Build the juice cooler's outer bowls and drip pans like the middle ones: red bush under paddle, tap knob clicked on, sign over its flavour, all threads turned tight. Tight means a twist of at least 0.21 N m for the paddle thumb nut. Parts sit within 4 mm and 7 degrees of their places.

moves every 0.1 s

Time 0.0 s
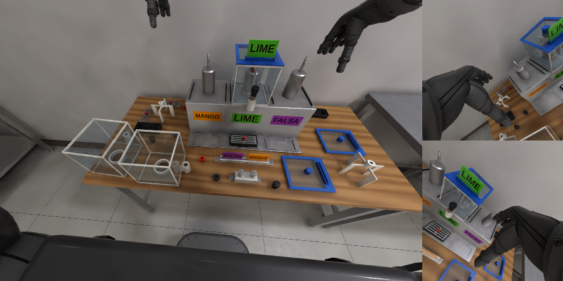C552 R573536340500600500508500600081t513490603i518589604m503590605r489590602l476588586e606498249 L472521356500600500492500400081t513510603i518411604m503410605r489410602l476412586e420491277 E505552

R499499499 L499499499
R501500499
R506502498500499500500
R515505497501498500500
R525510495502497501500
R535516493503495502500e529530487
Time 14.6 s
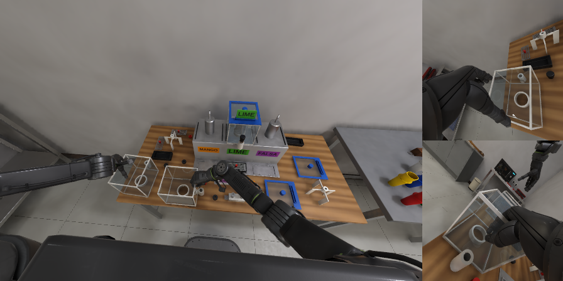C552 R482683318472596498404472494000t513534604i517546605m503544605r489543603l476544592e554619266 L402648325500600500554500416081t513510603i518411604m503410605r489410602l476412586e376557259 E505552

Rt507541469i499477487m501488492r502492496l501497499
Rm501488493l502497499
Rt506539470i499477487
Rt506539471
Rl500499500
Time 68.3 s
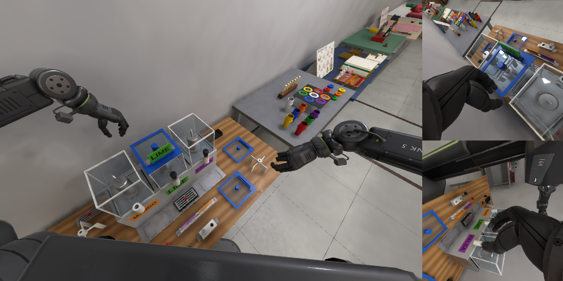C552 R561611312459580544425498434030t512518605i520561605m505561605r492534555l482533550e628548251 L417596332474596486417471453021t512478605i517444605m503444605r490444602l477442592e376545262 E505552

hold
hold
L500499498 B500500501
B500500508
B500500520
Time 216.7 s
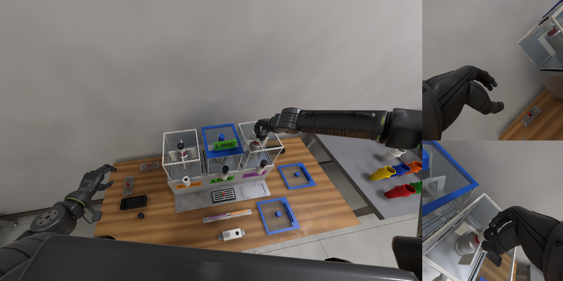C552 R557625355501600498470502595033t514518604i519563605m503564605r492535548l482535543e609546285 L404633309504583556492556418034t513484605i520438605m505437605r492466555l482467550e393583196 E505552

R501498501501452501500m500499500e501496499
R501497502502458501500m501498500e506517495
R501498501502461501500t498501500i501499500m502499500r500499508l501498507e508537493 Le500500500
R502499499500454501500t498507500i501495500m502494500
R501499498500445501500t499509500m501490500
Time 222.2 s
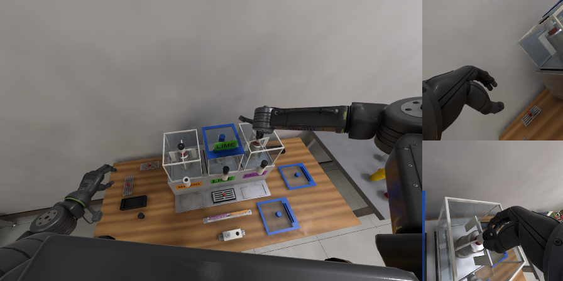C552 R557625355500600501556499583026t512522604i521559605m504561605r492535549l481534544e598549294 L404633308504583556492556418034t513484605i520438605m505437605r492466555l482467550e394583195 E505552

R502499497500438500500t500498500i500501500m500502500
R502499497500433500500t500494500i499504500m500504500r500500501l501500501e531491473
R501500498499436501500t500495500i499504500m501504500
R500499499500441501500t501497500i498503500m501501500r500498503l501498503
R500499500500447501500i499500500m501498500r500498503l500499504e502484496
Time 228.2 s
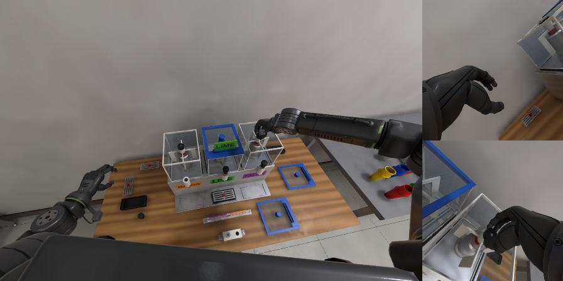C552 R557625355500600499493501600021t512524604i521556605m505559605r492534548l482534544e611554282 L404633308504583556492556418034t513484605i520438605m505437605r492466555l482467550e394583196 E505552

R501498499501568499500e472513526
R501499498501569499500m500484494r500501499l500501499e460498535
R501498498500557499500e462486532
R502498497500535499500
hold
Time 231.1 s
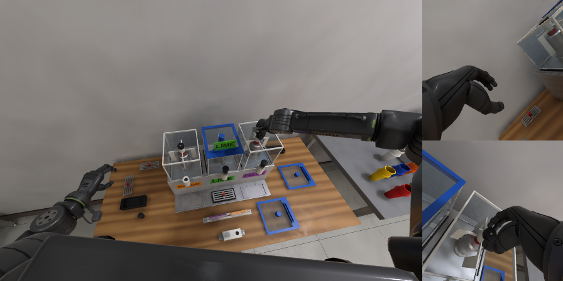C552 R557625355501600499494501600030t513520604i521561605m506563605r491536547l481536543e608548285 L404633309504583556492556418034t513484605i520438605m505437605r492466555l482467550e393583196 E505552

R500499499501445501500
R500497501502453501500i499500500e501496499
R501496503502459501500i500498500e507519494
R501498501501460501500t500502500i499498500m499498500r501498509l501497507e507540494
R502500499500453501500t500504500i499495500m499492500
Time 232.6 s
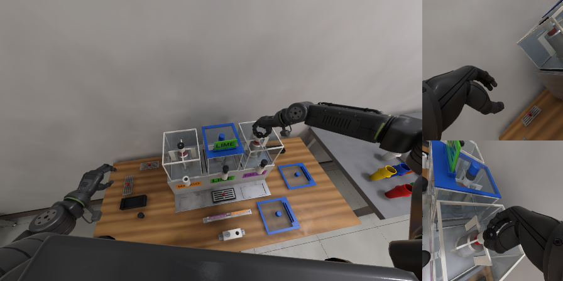C552 R557624355501600500428501569022t510523604i521556605m505558605r491534552l482533546e611552283 L404632309504583556492556418034t513484605i520438605m505437605r492466555l482467550e393582196 E505552

R499499497500547501500t506529488m500484493r500500498
R500499498500551501500t508528488r500500498l500501498
R500498499501557500500m499483493r500500498
R501498499501562500500t511528489r500501498
R501498499501567499500e477514522
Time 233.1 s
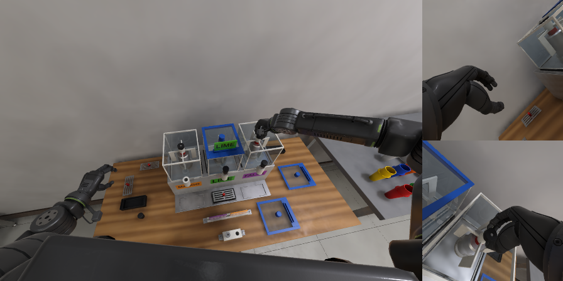C552 R557625355500600499496501600021t508524604i520556605m506559605r492534549l482534544e610553283 L404633308504583556492556418034t513484605i520438605m505437605r492466555l482467550e394583196 E505552

R501499498501569499500e464504532
R501499498501563499500t513528488m499482492r500501499l500501499e458489535
R502498497501543499500
Rt517528488m498480492
hold
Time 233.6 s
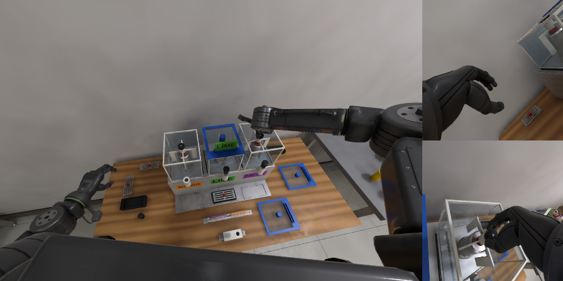C552 R557624355500600501566499575018t513526603i521553605m507560605r492536547l482535543e599552293 L404633308504583556493556418034t513484605i520438605m505437605r492466555l482467550e395582195 E505552

Ri497488495m498476490
Rt496521490i498488496m499481493
R504498492t495505498i499494498m498489496
R503496491t497494503i500499500m497500500e498495502
R503494491t498490504i500502500m499503500e498492501
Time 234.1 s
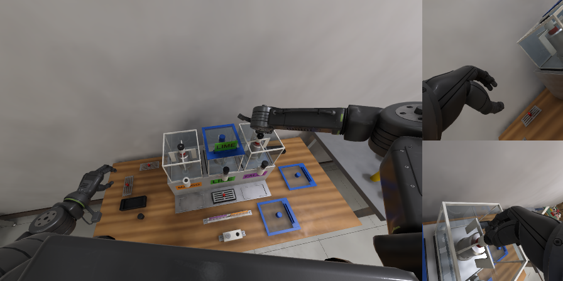C552 R557624355500600501567499574000t524544597i520550604m507558605r492536547l482535543e597551292 L404633307504583556492556418034t513484605i520438605m505437605r492466555l482467550e395582193 E505552

R504493492t498489504i500503500m499503500e497492502
R504492494499501500500t498490504i499501500m499502500
R504489496t497492502i499500499m499502499
R502488497499494500500t495487503i499505500m500506500r500500501l500500501
R500491500499477500500t493485503i499508500m500504500r500499504l501498502
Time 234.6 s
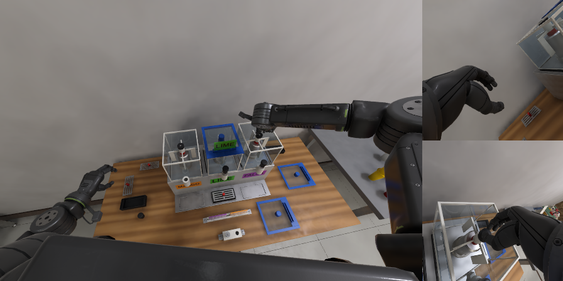C552 R557621355500600501567499574018t522530601i520557605m506564605r492536548l482535543e597548294 L404633308504583556492556418034t513484605i520438605m505437605r492466555l482467550e394583196 E505552

R500496500499459500500t493487503m500501500r500499503l500499504e526493480
R501499499500447500500t494491502m500498500r500499505l500499503e530492475
R502499498500442500500t496495501
R502499497500441501500t497497500i500501500r500499504l500500501
R501499498500443501500r500500502l500500501
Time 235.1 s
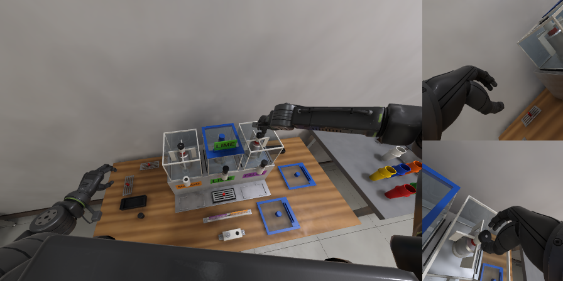C552 R557620355501600499501501600036t514516605i520563605m506564606r492534554l482533547e608545285 L404633309504583556492556418034t513484605i520438605m505437605r492466555l482467550e393582196 E505552

R501499499501447501500l500500501
R501498500501452501500l500500501
R500502501501464501500l501500502e503508498
R500508501501479501500
R500513499501492501500
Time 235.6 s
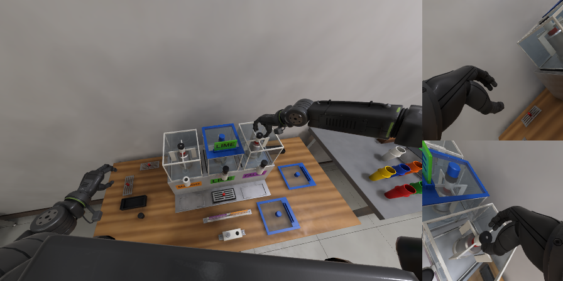C552 R557621355500600500441501581037t513515604i520564605m506564606r492534555l482533549e611546282 L404633309504583556492556418034t513484605i520438605m505437605r492466555l482467550e394583196 E505552

R501513498m499499499
R501508498t500506500i500495500m499493499
R501504499500501500500t500511500i500489500m500489500
Rt500503500i500496500m500498500
R500500499500501500500t500506499m500498499r500500499
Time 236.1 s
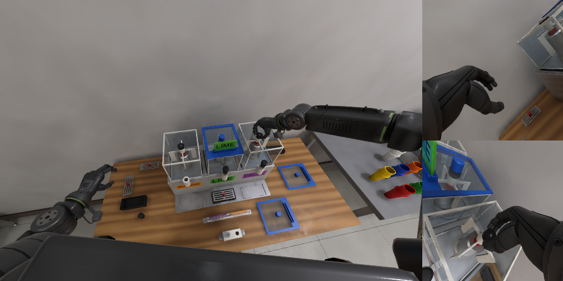C552 R557625355500600500440500580025t513520605i520558605m505559606r492534555l482533550e611548283 L404633309504583556492556418034t513484605i520438605m505437605r492466555l482467550e394583196 E505552

Rt501517494i499495498m500493496r500500498l500500498
Rt502519494i499493498r500500497
Rt501509498i500498500m500496499l500500498
Rt500510497i500496499m499494498r500500498l500500498
Rt500514496i499494499m499492498r500500498
Rt501516495i499493498m500491497r500500498l500500498
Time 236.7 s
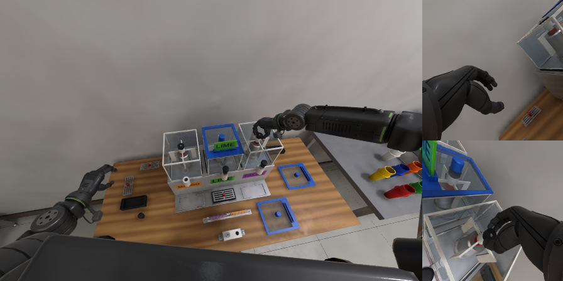C552 R557625355500600500440500580023t513523604i520557605m505559605r492534551l482533546e611548283 L404633309504583556492556418034t513484605i520438605m505437605r492466555l482467550e394583196 E505552

R500500500t501519494i499491498m500488497r500500498
Ri499491498r500500498l500501498
Rr500500498
Rt501523492i499491497m500488495r499501498l500501498
Rt501520493i499492498m500489496
Rt501522493l500501499
R501500499500502500500t502526490i498490497m499487495r500501499
R501501499500511500500t502529488i498488496m499486494
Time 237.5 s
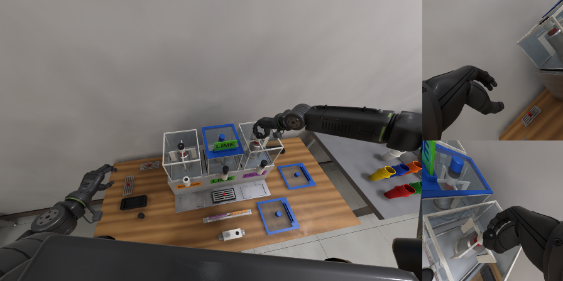C552 R557625355500600500442500581022t513523604i520556605m505558605r491535547l482535543e611549283 L404633309504583556492556418034t513484605i520438605m505437605r492466555l482467550e394583197 E505552

R500501499500520500500r500501499
R501500499500526500500m500485494
R501500499500529500500r500501500
R502500500500529500500
R502500500501530500500t509528489
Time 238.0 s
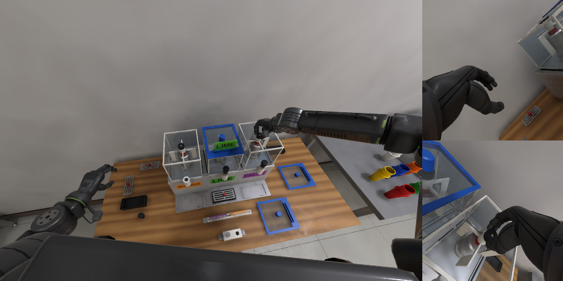C552 R557625355500600500476500597021t506523603i520554604m507559605r492536547l482535543e611549283 L404633309504583556492556418034t513484605i520438605m505437605r492466555l482467550e394583196 E505552

R503500500501530500500
R503500500500529500500t513528488i498491497m497482493e492505509
R504500500500523499500
R502500499500495500500t517528488
hold
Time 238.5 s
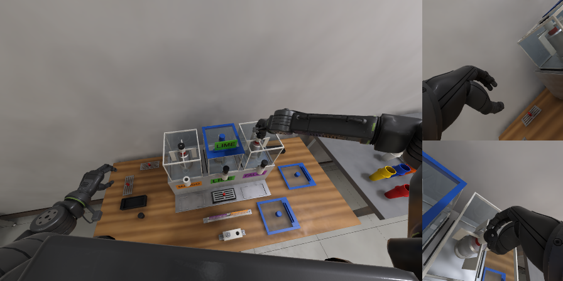C552 R557625355500600500498500600020t504524603i521553604m504559605r492536547l482535543e609551285 L404633309504583556493556418034t513484605i520438605m505437605r492466555l482467550e394582196 E505552

Rt519528488i497491497
hold
hold
R500500499500485500500t517528488i497489496 L498510499498499500500t500503500i500496500m500497500
R501500499500471500500t514522492i498491497m500487495 L497522498496497500500t500509500i500491500m500491500
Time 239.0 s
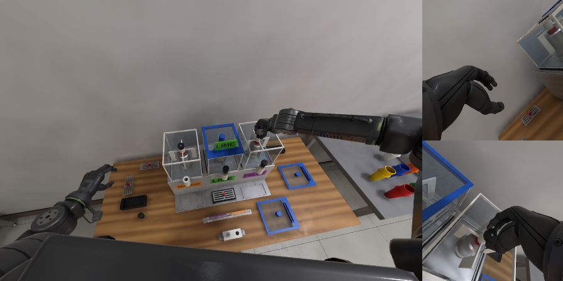C552 R557625355499600500483500599021t509523604i521555604m504559605r492536547l482535543e610551284 L403635309504583555493555417038t513486605i520436605m505435606r492466555l482467550e393583197 E505552

R501499499501472500500t504508498i499497499m500495498 L496536497494496500500t500514500i500486500m500486500
R500498499501484500500t497500500i501500500m500501500 L495544496493494501500t500515500i500486500m500486500
R499498499t496499499i500501500m500502500 L492552496491493500500
R499497499t497499499i500501500m500502500 L491558495490493500500
R500495499t498499499i500502500m500503500 L491561495489493500500e506523519
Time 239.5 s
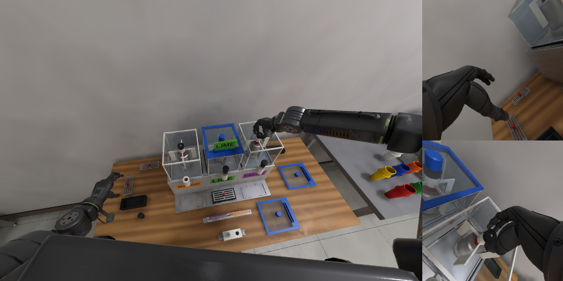C552 R557624355500600501464499593026t508520603i521557605m503561605r492536547l482535543e611549282 L400656307499589545501545411070t513502605i520420605m505420606r492466555l482467550e395590201 E505552

R500493499t499495500i500504500m501505500r500499501l500499501 L491562495489493500500e508525520
R501489499t502494501i499504500m501503500r500500503l500500502 L492561495489492500500e509525522
R500486499t504496501m501500500r500499503l500499503 L491561496489492499500e509525523
R500485499t504499501i499502501m501498500r500497504l501497503 L492557496490493499500
R500487499r500499505l501498504 L493553496491494499500
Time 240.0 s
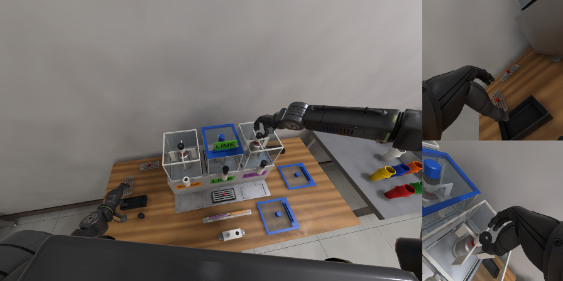C552 R556620355499600501464499593035t511515604i520562605m505563605r492534551l482533546e611546282 L396684305496595530511531406070t513502605i520420605m505420606r492466555l482467550e400603210 E505552

R500491499r500500504 L495545497493495500500
Rt501501500l500500502 L496537498495496500500
R500498498r500500502l500500501 L498527498
Rl500500501 L500519498
L500510499
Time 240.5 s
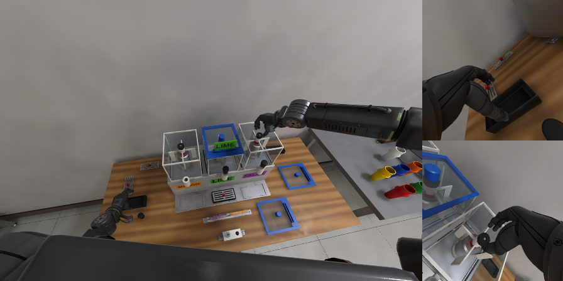C552 R556618355499600501464499593034t512516604i520562606m505563605r492534555l482533549e612545281 L395698304495597525515525404070t513502605i520420605m505420606r492466555l482467550e407611216 E505552

L500504499
hold
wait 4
L499499499
L498499498
hold
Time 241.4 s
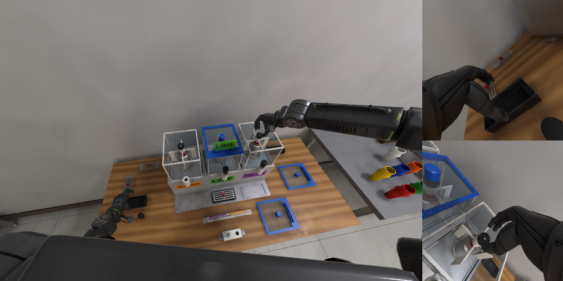C552 R556618355499600501464499593034t512516604i520562606m505563605r492534556l482533550e612545281 L395698304495597525515525404070t513502605i520420605m505420606r492466555l482467550e408612216 E505552

hold
hold
L499505499
L499511499500499499500
L499519499
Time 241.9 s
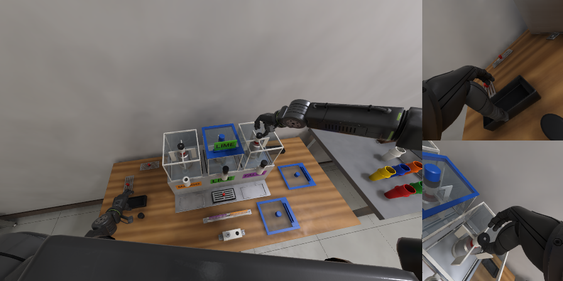C552 R556618355499600501464499593034t512516604i520562606m505563605r492534556l482533550e612545281 L394701304496597525516525405070t513502605i520420605m505420606r492466555l482467550e410614217 E505552

L500523499t500498500i500504500m500502500
L501521499500500500500t500496500i500506500m500504500
L502515499i500506500m500504500
L501508499t500496500i500506500m500505500
Lt500496500i500506500m500505500
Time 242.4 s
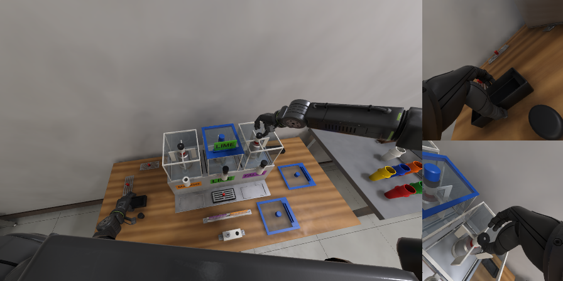C552 R556618355499600501464499593034t512516604i520562606m505563605r492534556l482533550e612545281 L394708304496597525516525405059t513498605i520427605m505425606r492466555l482467550e419620222 E505552

Li500501500m500505500
Lt500502500m500505500
Lt500499500i499502500m500501499
Lt500493500i499505500m500502499r500500499
Lt500487500i499506500m500503499r500500497l500500498
Lt500486500i500506500m500505500l501500498
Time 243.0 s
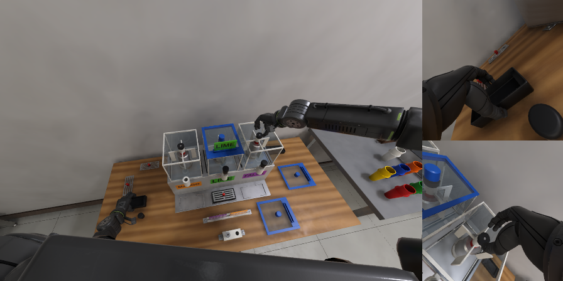C552 R556618355499600501464499593034t512516604i520562606m505563605r492534556l482533550e612545281 L394708304496597525516525405056t513497605i520428605m505428605r492466554l482467549e419620222 E505552

Li500507500m500506500
Li500508500r500500498l501500498
Lt501487500m500506499r500500498
R502499498 L500499499r500500498l500500498
R508496493500497500500 L500495499
R517492486500493500500 L500490499r500500498l500500498
R528490477500488500500 L500482500
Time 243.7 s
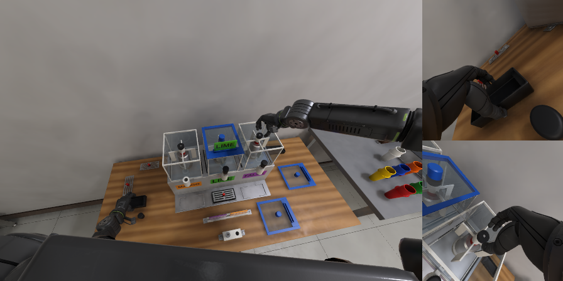C552 R559617353500600501461499592034t512516604i520562606m505563605r492534556l482533550e614545278 L394707304496597525516525405055t513497605i520429605m505429605r492466550l482467545e418619221 E505552

R537489470500484500500 L501474500
R544492464500481500500 L502464500r500499499l500499499
R547495461500479500500 L503456500e455463486
R549502460500479500500 L505447501e451456489
R548509460499479500500 L506442501r499499499l500499499e451451494
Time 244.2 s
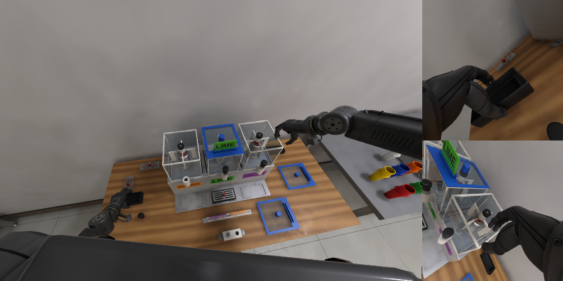C552 R577615339500600501438499578034t512516604i520562606m505563605r492534556l482533550e625546260 L394691305495597525517525405055t513497605i520429605m505429605r492465548l482466544e401606215 E505552

R547518462499479500500 L506438502e449443502
R545526463499480500500 L506436502e454441507
R543533466500481500500 L506438503
R541539467500482499500 L505443502
R540542468500482499500 L504452502
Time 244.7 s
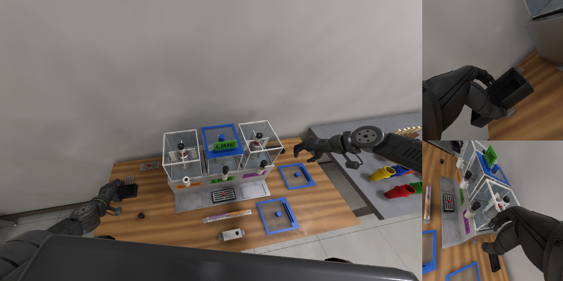C552 R596626324499600500418499557034t512516604i520562606m505563605r492534556l482533550e630553246 L397665305496597524516525405055t513497605i520429605m505429605r491465547l482465543e382582217 E505552

R539544468500483499500 L503461502
R536542469500484499500 L502475502
R533538472500485499500
R528532476500487499500
R523526481500489499500
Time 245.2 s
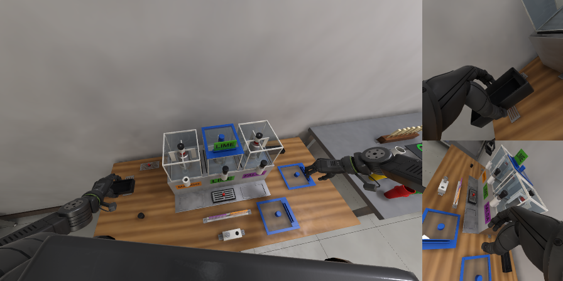C552 R611644311500600500407500536034t512516604i520562606m505563605r492534556l482533550e629558246 L398654306496597525516525405055t513497605i520429605m505429605r491465547l482465543e378573219 E505552

R514516488
hold
R501501498500499500500
hold
hold
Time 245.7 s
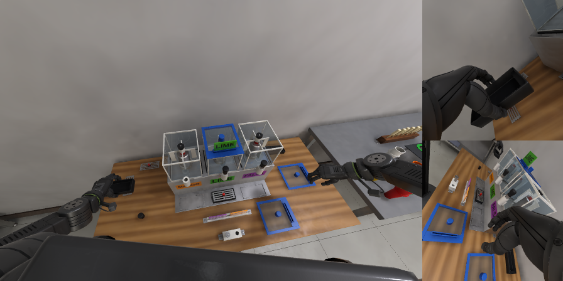C552 R615648309500600500405500530034t512516604i520562606m505563605r492534556l482533550e629560247 L398655306496597525516525405055t513497605i520429605m505429605r491465547l482465543e378573218 E505552

hold
R500504499e500502501 L500504499e501506498
R500511499e500510501 L500512499e501514498
R500521499e500518502 L500521499e501523498
R500529498e500526502 L499529499e501529500
R500532499e499529502 L499532499e501531500
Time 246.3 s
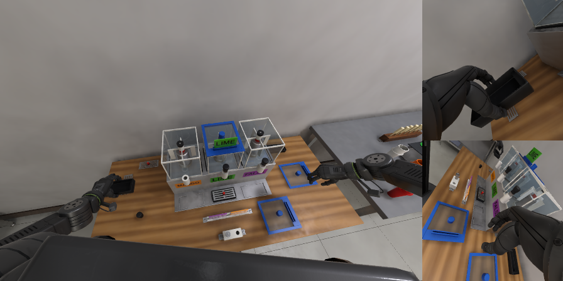C552 R615649309500600500405500530034t512516604i520562606m505563605r492534556l482533550e629559248 L398655306496597525516525405055t513497605i520429605m505429605r491465547l482465543e379574218 E505552

R500530499e500528501 L500530499e501529500
R500526499e500526500 L500526499e500527500
R500524499e500525499 L500524499t502486500i499507500r500499499e500525500
R499520499e501523497 L500520499e499521500
R499512499e501517496 L500512499e498514500
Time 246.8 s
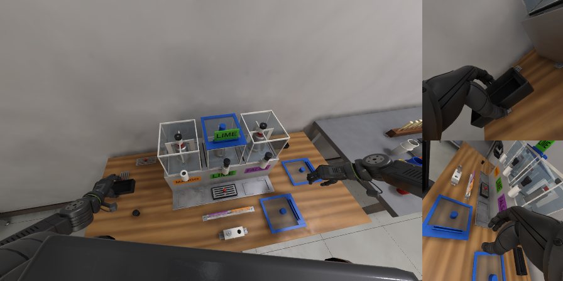C552 R615649309500600500405500530034t512516604i520562606m505563605r492534556l482533550e629559248 L398656306496597525516525405055t513497605i520429605m505429605r491464547l482465543e379574218 E505552

hold
R500500499
hold
hold
hold
L510504495501500501500
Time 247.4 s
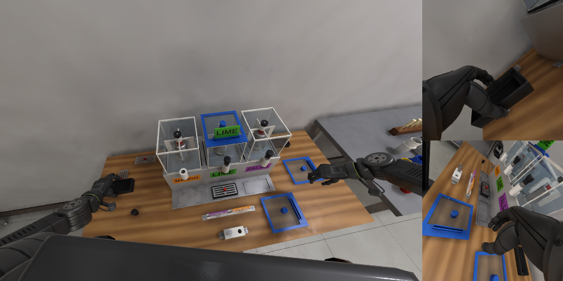C552 R615648309500600500405500530034t512516604i520562606m505563605r492534556l482533550e629559247 L398654306496597525516525405055t514497605i520429605m505429605r491464547l482465543e378573218 E505552

L521508491
L534513487503500502500t500487500
L542516485503500502500e521535483
L550519483504500502500e529542478
L555520482504501502500e536545477
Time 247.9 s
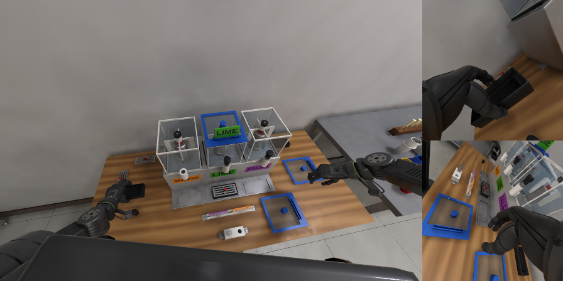C552 R615648309500600500405500530034t512516604i520562606m505563605r492534556l482533550e629559247 L412660301493596528516529406055t513497605i520429605m505429605r491464547l482465543e385584212 E505552

L558521483504501502500
L560520485504501502500
L561519490503500502500
L562517494503500502500e549540491
L562515500503501502500e550538497
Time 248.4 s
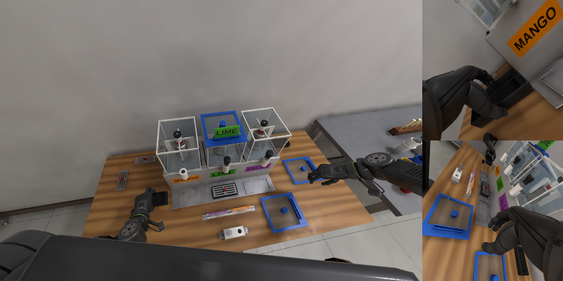C552 R615648309500600500405500530034t512516604i520562606m505563605r492534556l482533550e629559247 L438668296489594533514535407055t513497605i520429605m505429605r491464547l482465543e404604205 E505552

L562513505e550535502
L561510511502501501500t499487500m500505500
L559509515
L552509516501500500500
L545510516
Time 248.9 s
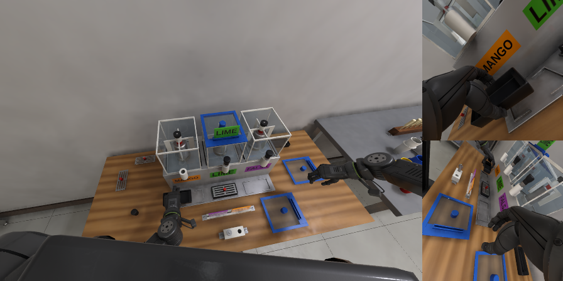C552 R615648309500600500405500530034t512516604i520562606m505563605r492534556l482533550e628559247 L464673301487592536513538408055t512497605i520429605m505429606r491464547l482465543e425618209 E505552

L533512512
L523513509
L512514504
L505513501
L500509499t502487500
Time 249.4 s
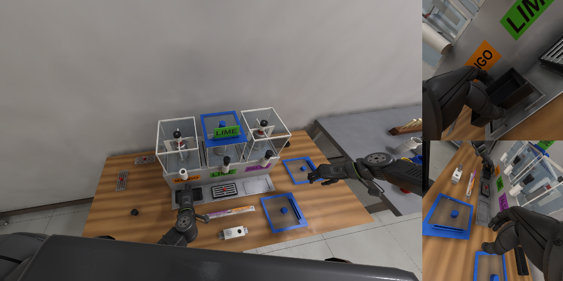C552 R615648309500600500405500530034t512516604i520562606m505563605r492534556l482533550e628559247 L474679305487592536513538408055t512497605i520429605m506429606r491464547l482465543e435622214 E505552

L499504499
hold
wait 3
L498500500
hold
hold
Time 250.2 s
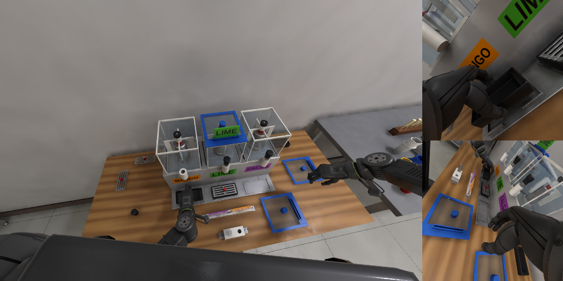C552 R615648309500600500405500530034t512516604i520562606m505563605r492534556l482533550e628559247 L474680305487592536513538408055t513497605i520429605m505429606r491464547l482465543e435623214 E505552

hold
L498502500
L497504500
L497507500500501500500
L498509500t500486499m499505499
L501507500
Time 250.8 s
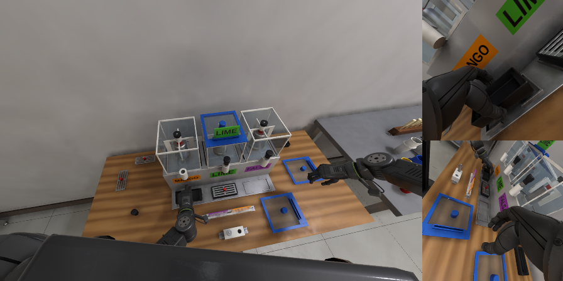C552 R615648309500600500405500530034t512516604i520562606m505563605r492534556l482533550e628559247 L473683305487592536512538408055t513497605i520429605m505429606r491464547l482465543e434623215 E505552

L503504500500500499500e499501506
L502503499501500496500
L499504498501500494500
L498504497499500494500
L497503496497500496500
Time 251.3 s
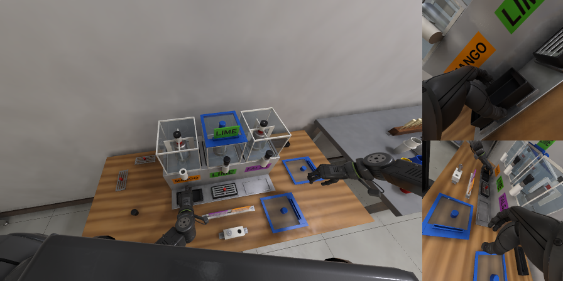C552 R615648309500600500405500530034t512516604i520562606m505563605r492534556l482533550e628559247 L474685305492593537514537408055t513497604i520429605m505429605r491464547l482465543e433623217 E505552

L497504499492500497500
L497505503488500497500
L498504503489500498500t500488500i500508499
hold
hold
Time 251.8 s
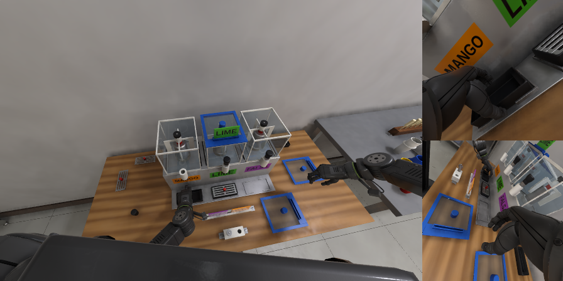C552 R615648309500600500405500530034t512516604i520562606m505563605r492534556l482533550e628559247 L474687305496597525515525404055t513497604i520429605m505428605r491464547l482465543e432623219 E505552

hold
hold
R492506493500496500500t500499500i500501500m500501500 L499499499t500493500i500503500m500503500
R483514487500492500500 Lt500501500i500501500m500501500
R473523480500487500500 L499498499i500499500m500499500
R468529476500483499500 L499497499t500501500i500498500m500498500
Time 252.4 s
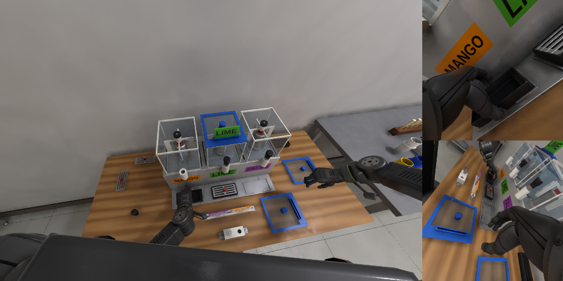C552 R610652305500600500403500523035t512515604i520563606m505563605r492534556l482533550e628560248 L473687305496597524515525404058t513498604i520428605m505428605r491464547l482465543e432623219 E505552

R462534471500480500500 L499495499t500502500i500498500m500497500
R459537469500479500500 L499491500t500503500i500497500m500497500
R461538470500480500500 L499485500t500503500i500496500m500495500r500500501l500500501
R465537473501482500500 L499479500t499500500i500496500r500501503l500501503
R472533479501485500500 L499476499t500499500m500498500
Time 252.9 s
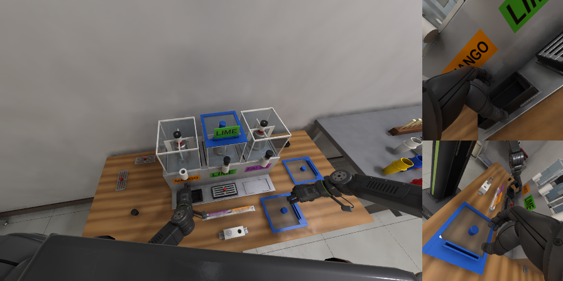C552 R595668293500600500400500493036t512515604i520563606m505563605r492534556l482533550e626567253 L474682305496597524515525404066t513502604i521423605m505422605r491464548l482465544e431623218 E505552

R479529484500489500500 L499477499t500498500r500502505l501502504
R487523490500494500500 L499484499r500500503l500500503
R493518495500497500500 Lr500500503
R497510498 Lr500500502l500500501
Li499500500l500500501
